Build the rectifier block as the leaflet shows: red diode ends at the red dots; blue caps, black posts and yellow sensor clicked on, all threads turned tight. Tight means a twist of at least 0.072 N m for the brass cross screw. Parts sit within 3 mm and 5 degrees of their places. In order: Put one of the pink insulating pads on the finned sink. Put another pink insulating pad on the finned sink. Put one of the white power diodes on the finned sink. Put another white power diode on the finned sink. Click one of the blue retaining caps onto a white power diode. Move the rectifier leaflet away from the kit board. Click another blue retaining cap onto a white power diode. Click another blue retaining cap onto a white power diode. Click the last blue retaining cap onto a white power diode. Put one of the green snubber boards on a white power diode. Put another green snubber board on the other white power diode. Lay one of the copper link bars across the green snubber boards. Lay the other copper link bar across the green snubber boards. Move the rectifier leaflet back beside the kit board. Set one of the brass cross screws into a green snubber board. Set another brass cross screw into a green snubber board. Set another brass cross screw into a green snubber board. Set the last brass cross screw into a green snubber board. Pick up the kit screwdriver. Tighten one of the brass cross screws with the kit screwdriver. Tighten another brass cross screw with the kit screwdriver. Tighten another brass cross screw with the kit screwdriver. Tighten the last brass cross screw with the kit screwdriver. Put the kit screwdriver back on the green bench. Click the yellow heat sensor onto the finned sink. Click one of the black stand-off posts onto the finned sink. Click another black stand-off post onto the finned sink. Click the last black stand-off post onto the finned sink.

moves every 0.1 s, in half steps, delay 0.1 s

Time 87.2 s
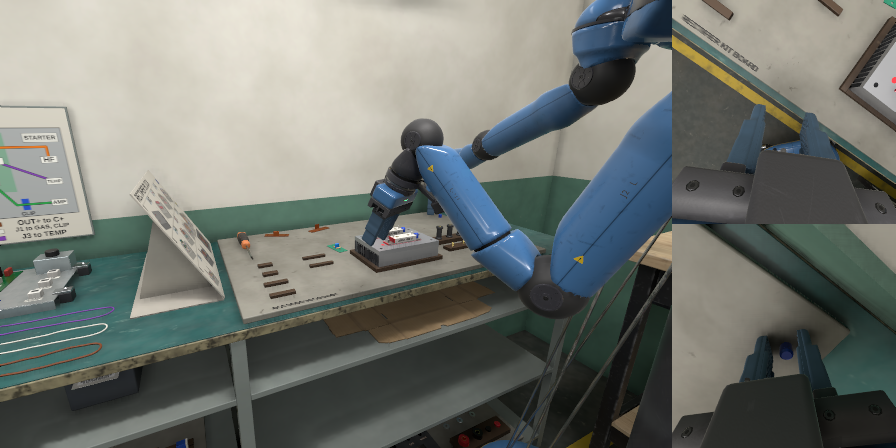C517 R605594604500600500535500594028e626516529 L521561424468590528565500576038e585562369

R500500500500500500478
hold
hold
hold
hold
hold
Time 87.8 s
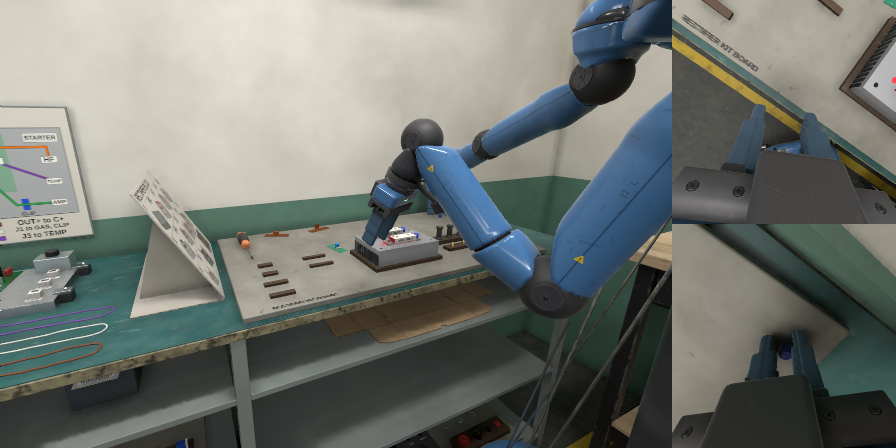C517 R605594604500600500535500594019e626516529 L521561424468590528565500576038e585562369

hold
hold
R497492493500498500500
R489480481500492500500
R482474471501488502500
R470476450501486502500
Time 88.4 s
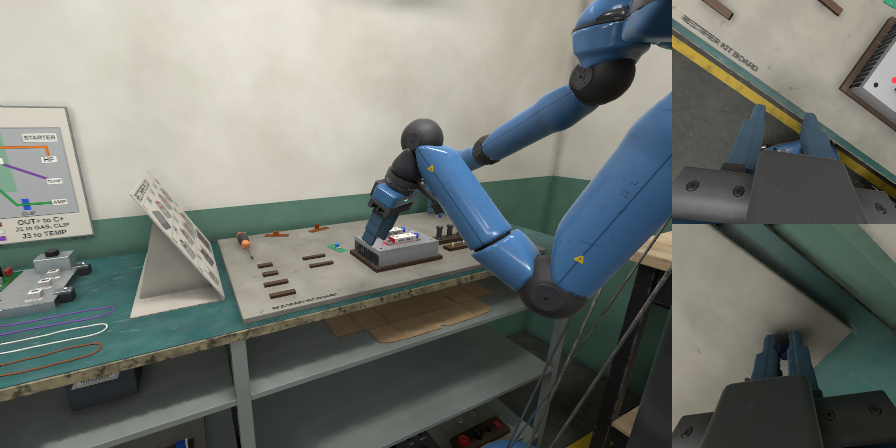C517 R604592602500600500532500595013e626522526 L522561424468590528565500576038e585562369

R456484426501484502500
R446490409501480502500
R438494397501478502500
R432496390501476502500
R431496387501476502500
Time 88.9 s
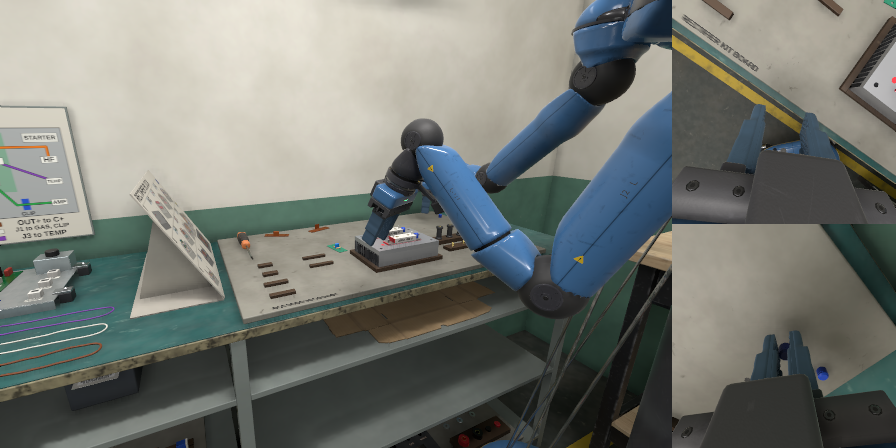C517 R591587582498600502516498599013e623542508 L521561424468590528565500576038e585562369

R432496389501476502500
R432496389501476502500
R429496388501476502500
R429498388501476502500
R431498387501476502500
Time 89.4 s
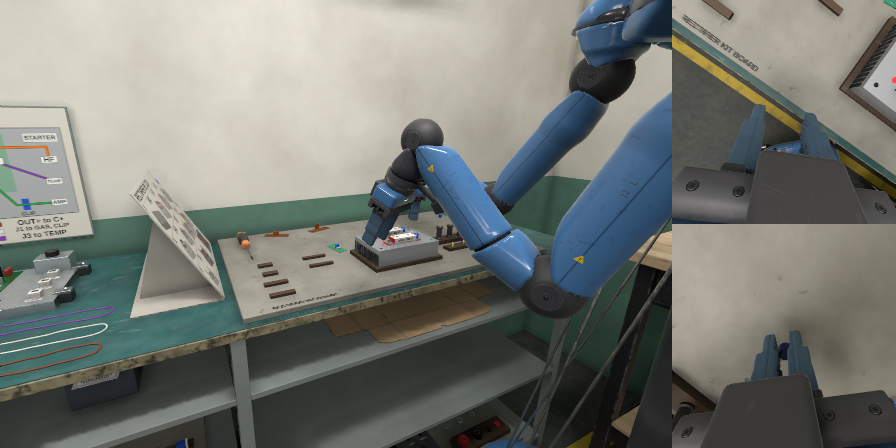C517 R572586552495600504494496600013e619554488 L521561424468590528565500576038e585562369

R430496389504476505500
R432496395505476506500
R442496406504476505500
R452496423501478502500
R464498444499478498500
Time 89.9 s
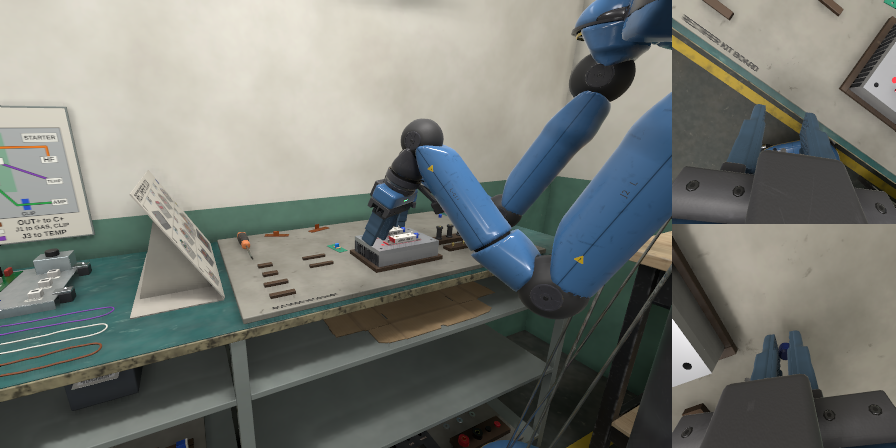C517 R554585523491599507471491595013e617559474 L521561424468590528565500576038e585562369

R477498465499480498500
R490500483499488498500
hold
L500498500
hold
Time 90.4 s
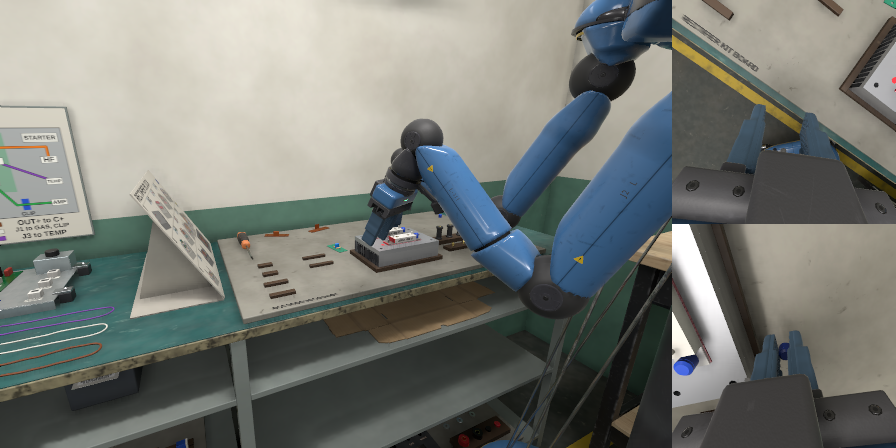C517 R548585514492599506459491591013e614559471 L521561424468590528565500576038e585562369

R500496500 L500496500
R500486500e502488499 L500488500e500488500
R500472500e502472499 L500472500e502470499
R502458499e502460499 L500458500e500460500
R502448499e498458501 L502448499e495456504
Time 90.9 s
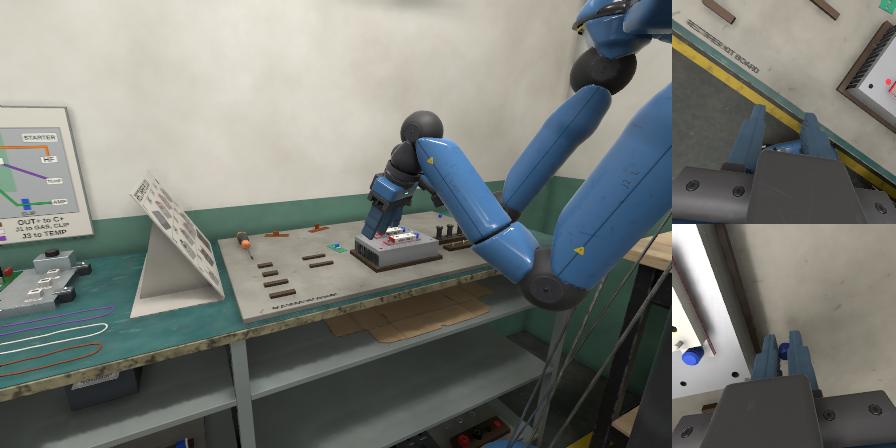C517 R548580514492599506459491591013e614555471 L521556424468590528565500576038e585559370

R502450499e498458501 L502450499e495458504
R500456500e500460500 L500456500e498458501
R500462500e502460499 L500460500e500460500
R500462500e500460500 L500460500e500460500
R500462500e502460499 L500462500e502460499
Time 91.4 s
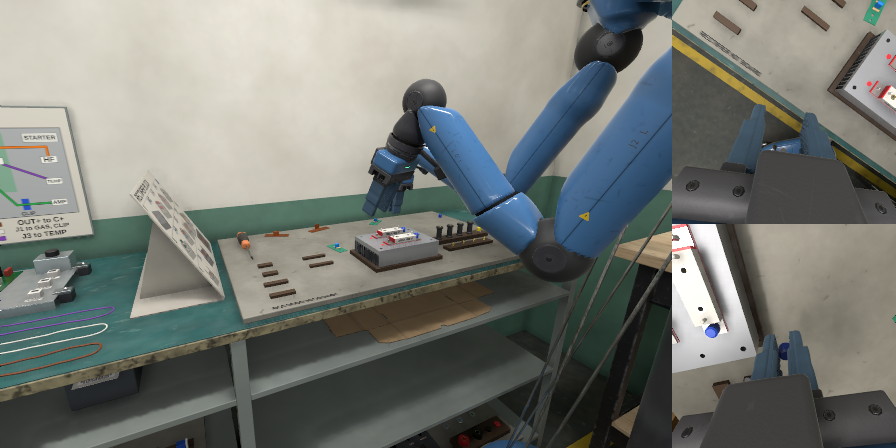C517 R548568514492599506459491591013e614544471 L521543424468590528565500576038e584547370

R500468500e504460498 L500468500e506462495
R500482500e505474497 L502484499e506474495
hold
L500500500
hold
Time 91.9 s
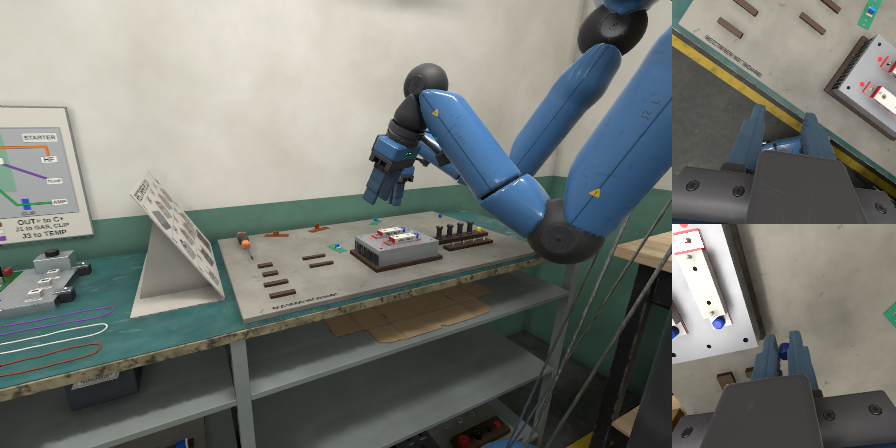C517 R548562514492599506459491591013e614536471 L522538424468590528565500576038e585539369

hold
R489502481
R476506458
R464510438499500498500
R454514422496500497500
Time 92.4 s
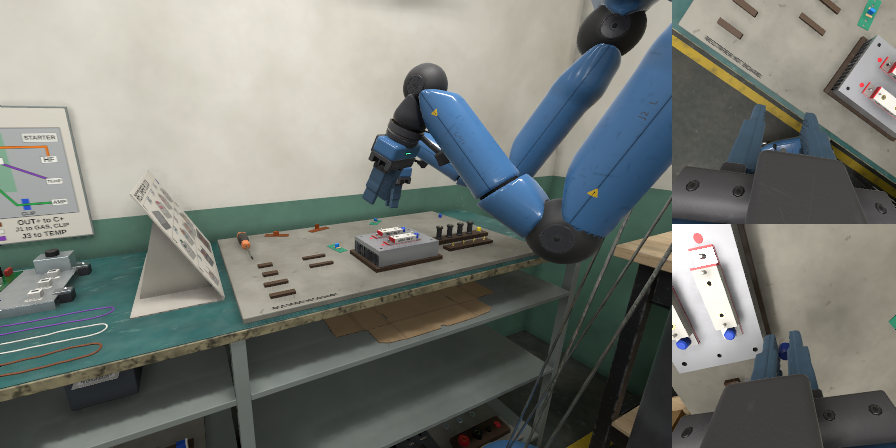C517 R545564508492600505459492591013e614536469 L521538424468590528565500576038e585539369

R450518413495500494500
R451520415493500490500
R459522427494500492500
R468526442496500495500
R482528467
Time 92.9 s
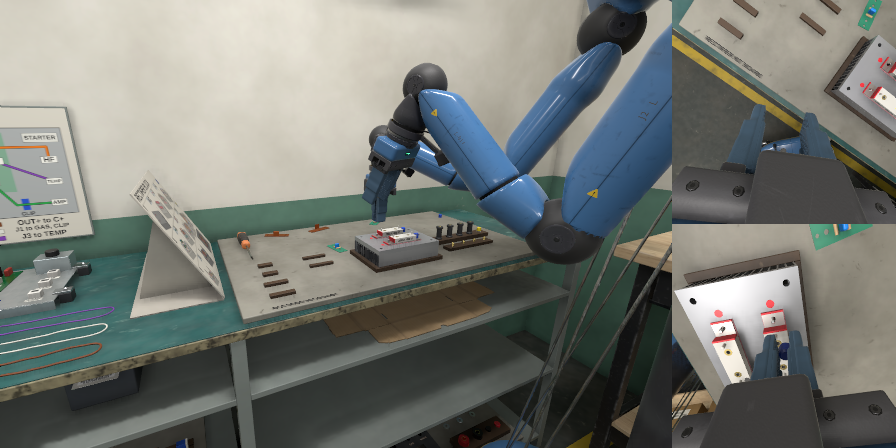C517 R532569487499600501459499591013e606534463 L521538424468590528565500576038e585539369

R494528487497500499500
R501518497
R500506500500500500500
hold
R500498500
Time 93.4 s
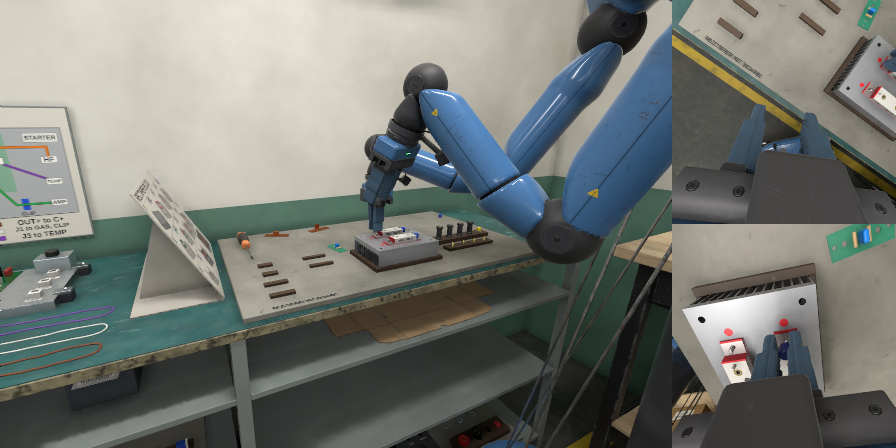C517 R530574484500600500459500591013e605534462 L521538424468590528565500576038e585539369

hold
R499502503
R497506504
R499508503
R500510500
R502514499
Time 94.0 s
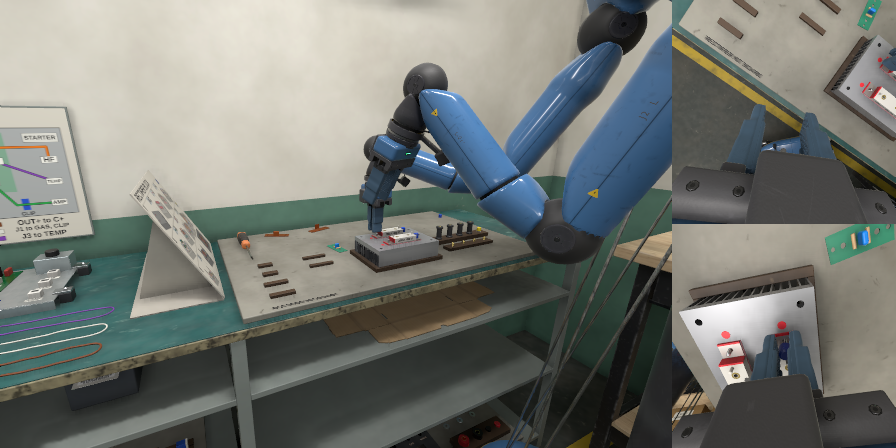C517 R530575484500600500458500591013e605533462 L521538424468590528565500576038e585539369

R500516500
R500516500
R500514500
hold
hold
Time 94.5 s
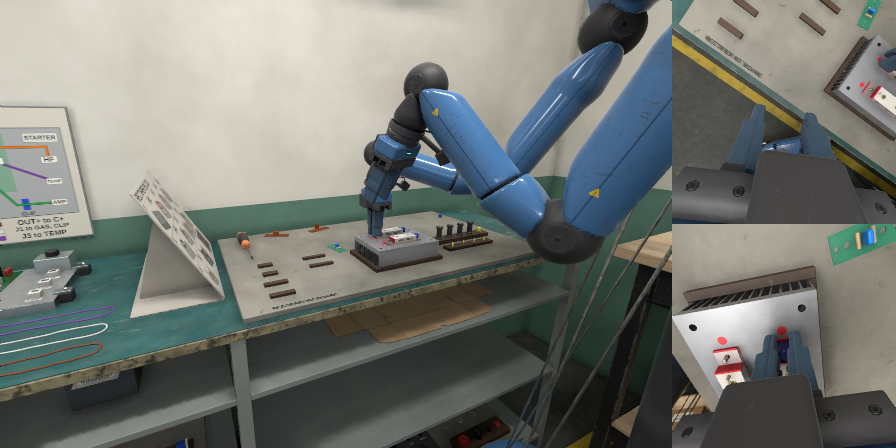C517 R530578484500600500458500591013e605534462 L522538424468590528565500576038e585539369

R500506500
R500502500
R500498500
R500494500
R500492500
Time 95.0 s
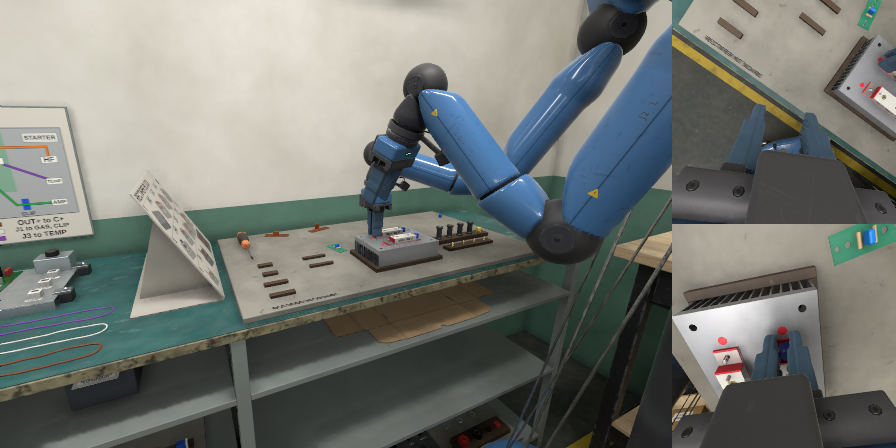C517 R530579484500600500458500591013e605534462 L521538424468590528565500576038e585539369

hold
hold
R502498499
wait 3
R500500500500500500500
hold
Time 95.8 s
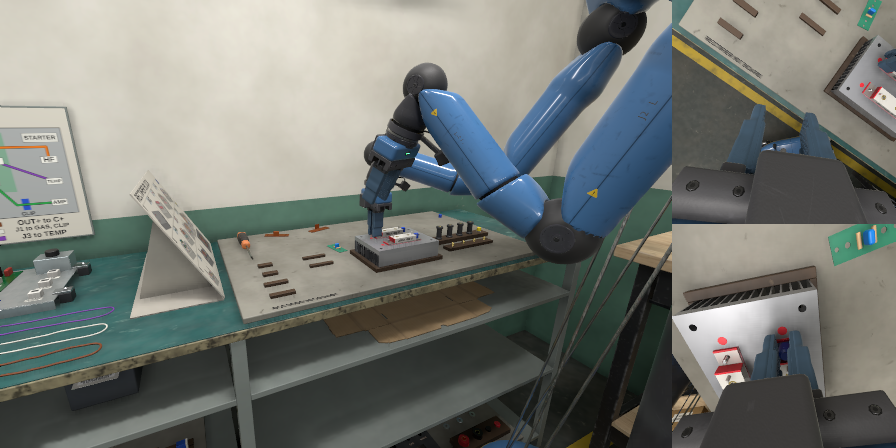C517 R530579484500600500458500591013e605534462 L521538424468590528565500576038e585539369

hold
hold
R500500500500500500510
hold
hold
hold
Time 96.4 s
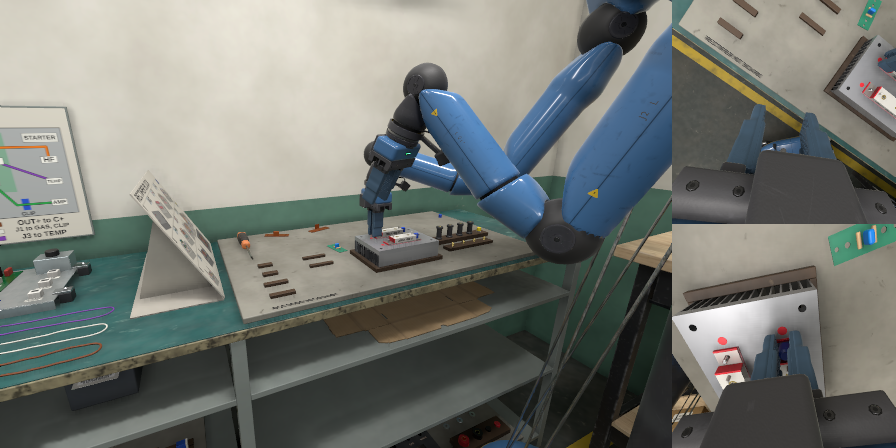C517 R530579484500600500459500591013e605534462 L521538424468590528565500576038e585539369

hold
hold
R502494499
R502480499
R505466506500504500505
